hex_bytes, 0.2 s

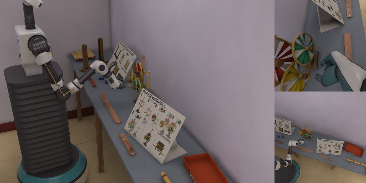R -88 965 1931, 57 48 66, 28 65 -71, 8, tips 15 31 124, 16 63 125, 7 44 69, -10 42 61, -21 39 57. Base. Camera 1917, 0 47 88, 100 -1 0

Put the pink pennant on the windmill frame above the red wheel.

7F69E26CF6B076567ADA28008008008008008008008018118007F38197FC8028127F67FF7FE
